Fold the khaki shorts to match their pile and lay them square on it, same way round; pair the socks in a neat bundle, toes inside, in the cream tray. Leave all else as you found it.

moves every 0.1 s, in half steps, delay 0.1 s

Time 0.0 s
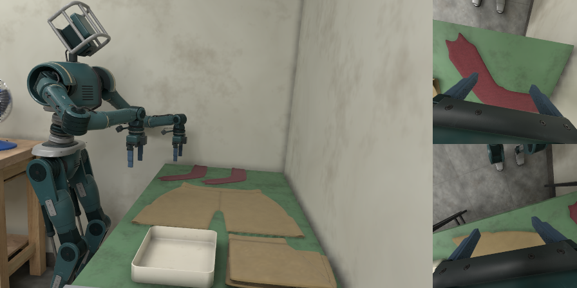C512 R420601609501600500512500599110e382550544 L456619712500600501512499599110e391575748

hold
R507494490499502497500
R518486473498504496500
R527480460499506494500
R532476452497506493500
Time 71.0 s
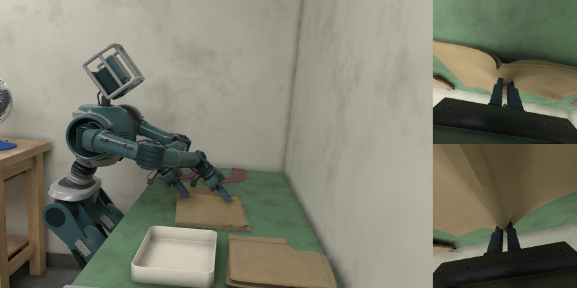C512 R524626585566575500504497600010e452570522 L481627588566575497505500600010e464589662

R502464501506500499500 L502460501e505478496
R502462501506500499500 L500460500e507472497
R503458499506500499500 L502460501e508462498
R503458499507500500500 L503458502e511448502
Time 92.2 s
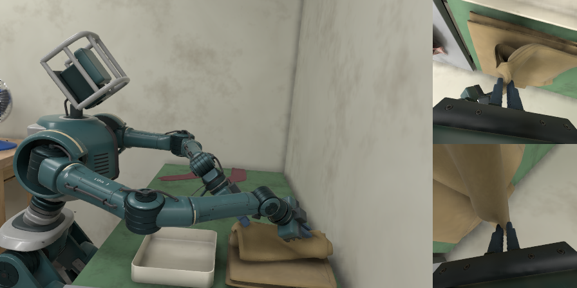C512 R575608477569557545503436577009e466580429 L532608481566574486510510599010e474567562

R499528466496500499500 L497524469497504501500
R499528466496500499500 L498526467497506501500
R498526467494500501500 L500526468497506501500
R500526468494500501500 L498524470497506501500
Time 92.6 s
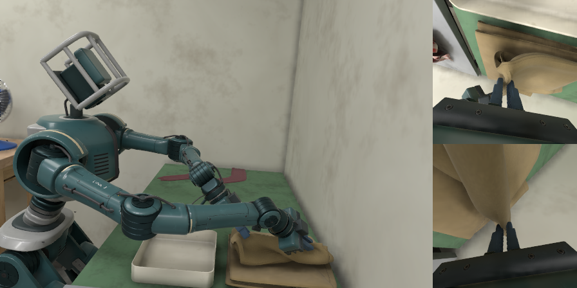C512 R575615469569559542503439579008e464582427 L532614473565574482514512598010e472572554

R500526468494500501500 L498522470496506499500
R498524470 L498520470496506499500
R499520473496500499500 L497520472497506501500
R499520473496500499500 L496518473497506501500
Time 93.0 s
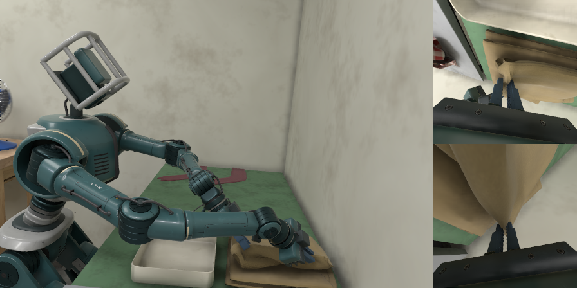C512 R575620464569560541503441581008e463584426 L531619468564573478517514597010e471574551

R501520474496502499500 L498516474497506501500
R499518476 L498516477497506501500
R498514477497500501500 L497514479494506501500
R500514478496500502500 L497514479
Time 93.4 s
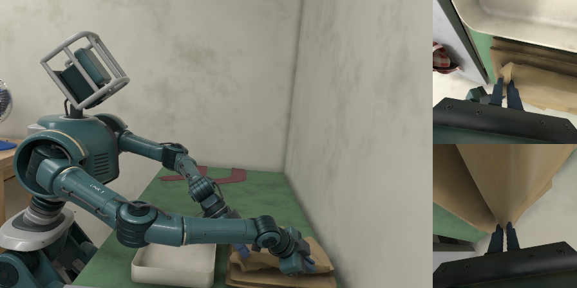C512 R574623458569561539503443582008e462585425 L531622463563573474521516596010e469577547

R499514480494500501500 L499514480497504501500
R499512483 L499512483497506501500
R499510487 L499506490
R501506496
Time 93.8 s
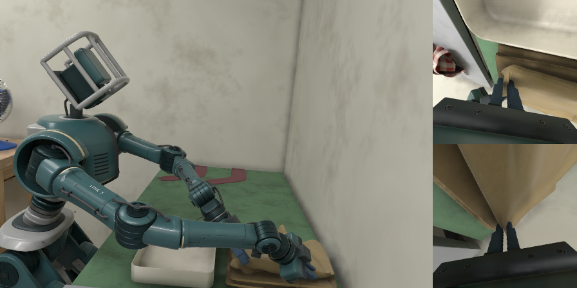C512 R574626454569562538503445584009e462586425 L531625459562573470525519595010e468579544

hold
hold
R498504492494502501500 L498502496496502502500e504494501
R496504488492502502500 L497502491495504504500
R496504488492500502500 L495502489495506504500
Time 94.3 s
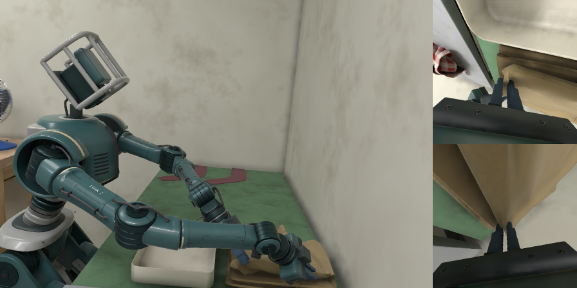C512 R574626454569562537504446584009e462586424 L531625458561573468525520595010e468578544

R495504489492500502500 L495502489494506501500
R498504489490500501500 L497500493494504501500
R498504489490500501510 L497500493497502501510
R498502492492500502508 L498500496499502502507
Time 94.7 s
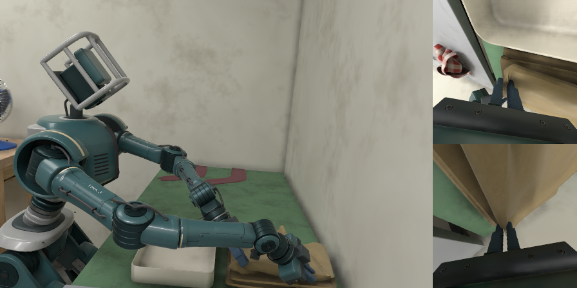C512 R573626452569565533504451587009e461585423 L530625456559572463528524593010e468579545

R499500494492500502514 L499500497500502500515
R501498498493500500500 L502500501500500500500
R501500498493500500518 L500500500500500500520
R499502497494500501500
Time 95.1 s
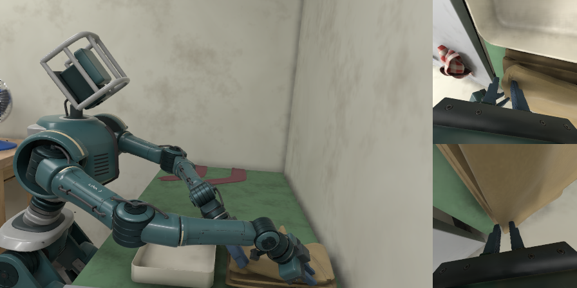C512 R573626450568567529504456590020e461584422 L529625455558572462529525592030e468579545

R499500497494500501512 L502500501500500500511
R501500496493500500500
R501500496493500500500 L502498501
hold
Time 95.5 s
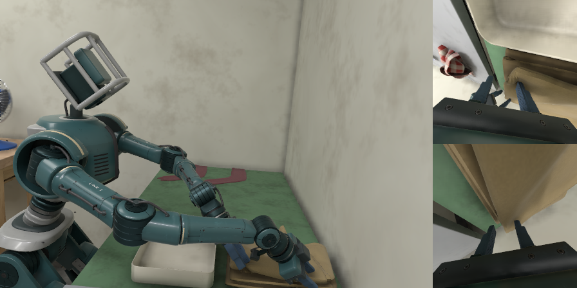C512 R573627449568569525504462592041e461583422 L529625455558572462529525592050e468579545

R500500500497500501500
hold
hold
R498484499 L497484501
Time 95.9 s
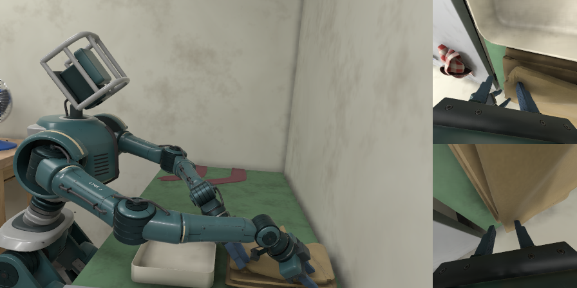C512 R573626449568569524505463593041e462583422 L530624456558572462529525592050e468579545

R497466498 L495466504
R495458497 L493458507
R494462498497498501500 L491460511
R493468500 L491464511
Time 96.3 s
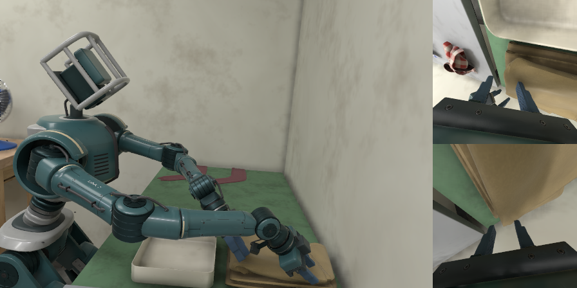C512 R572620449568569524504464593041e461579420 L528617457558572462529525592050e470575548

R492468502497500501522 L488468514502500501517
R489470502496500502500 L486472517
R487470506495500504540 L483472522502500501539
R483470508494498506536 L481474533503502502500e513480535
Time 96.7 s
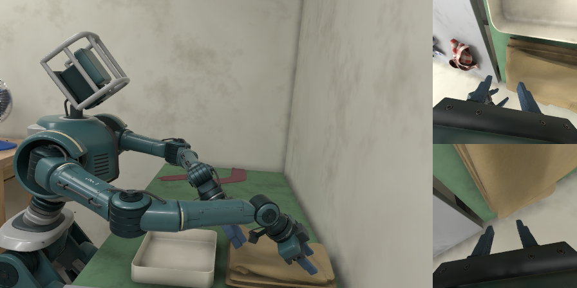C512 R570613449567571522504467594057e460575418 L525611460558573463529524593063e472572553

R479474513494496508540 L476474539506504506540e512478544
R477474513492496512539 L472476546506504509534e511482548
R474474517493496514500 L471476550506506509500e510484553
R472474520492496516500 L470478555508506510500e509484552
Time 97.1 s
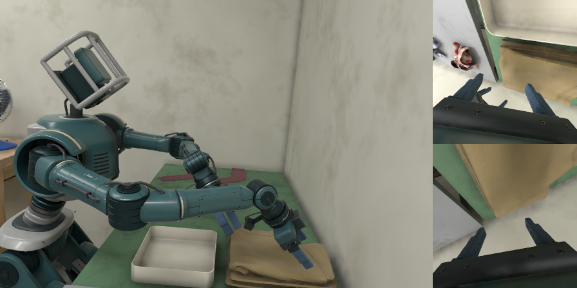C512 R566608451562575520504471596089e460572417 L521605468554576464530522593094e474568561

R470476523491496518500 L469480561509506511500
R467478524492494519500 L469482564510506514500
R467480524494496520500 L471484565510508514500
R468480522492496519500 L474484564511508512500
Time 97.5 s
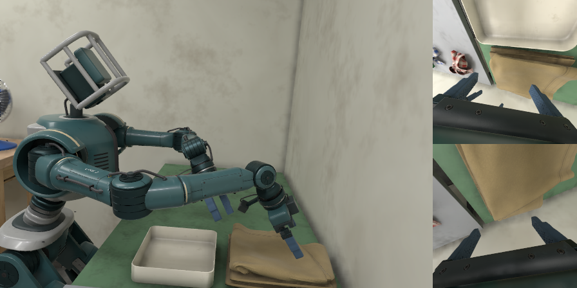C512 R558602456550585517504478598110e462565420 L513600483545583467533519592110e476565575

R469480525492496519500 L475486563511508512500
R470482523492496519500 L479490560511506512500e496486545
R471486519493498517500 L484490559509506511500e494484544
R471486519493498517500 L488492557509506511500
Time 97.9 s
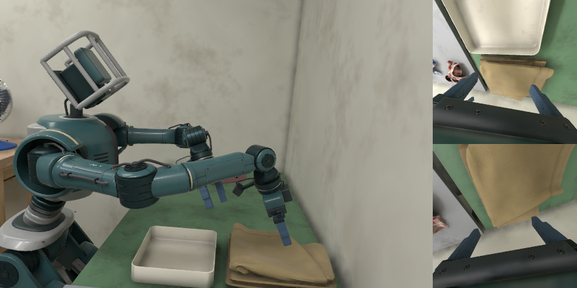C512 R552598461539591513504484599110e463562423 L509598494537588471536515592110e475563583

R472488520494498516500 L489494555511508509500
R474486521494498516500 L491494557511508509500
R472488520494498516500 L492496555511508509500
R472488520494498516500 L492496555511508509500
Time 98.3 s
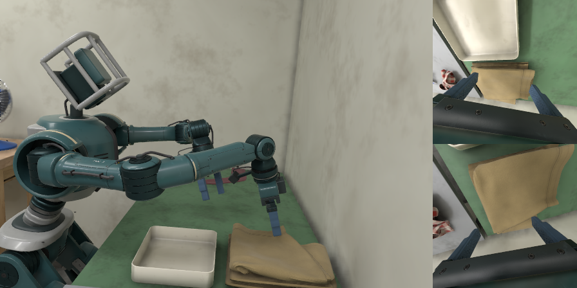C512 R546595465528596509505489599110e465559426 L506596507529592475541511591110e474561592

R473490518494498516500 L493496558512508511500
R474490521494498516500 L494496559513508509500
R473490523494500516500 L495496557512508508500
R471492522494500516500 L495498557512508508500
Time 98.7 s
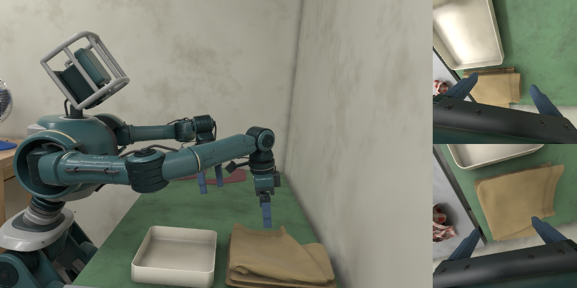C512 R539592470515599505504494600110e467555432 L505595521521596483546506588110e471561601

R472494520494500516500 L497498558513510509500
R472494520496500517500 L500498558513510509500e489486524
R475494519496500517500 L501498556512508508500
R484496513 L501500534508506506500
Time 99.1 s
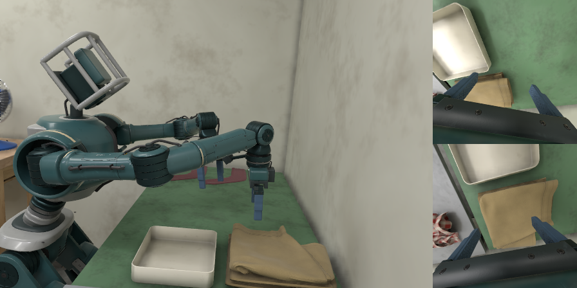C512 R533591474503600501505499600110e469554437 L505595534514599491552501585110e469559607

hold
hold
L498500499
R499500502500500500460 L501500503500498500460
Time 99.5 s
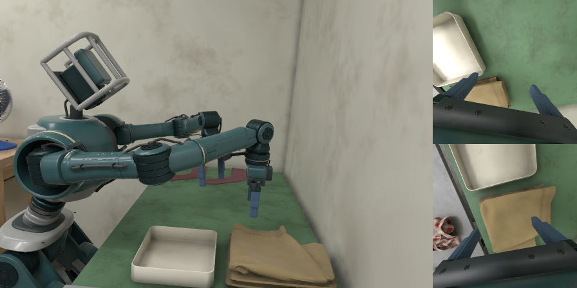C512 R532591475500600500505500600110e469554437 L505595537512599493554500584110e469559607

R496502509500498500460 L504502508500494500460
R493502517501496498460 L509502516500488500460
R491502525501494498460 L510504521500484500460
R489500527499494497460 L510504524501482498460
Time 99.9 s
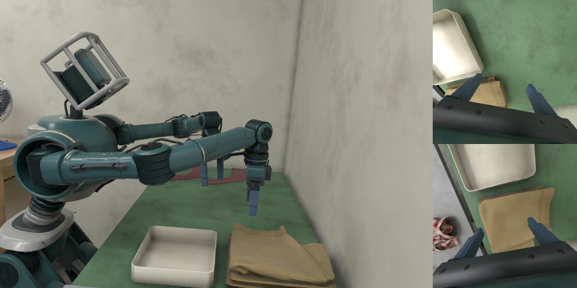C512 R531591478501600501503499600085e469554437 L506595539512599494549500587086e468559609

R488502528499494497460 L512506525501482498460
R488502528502494497467 L513506528500482500466
R487504530502494497500 L513506531500480500500
R488504533502494497500 L513506531501478498500
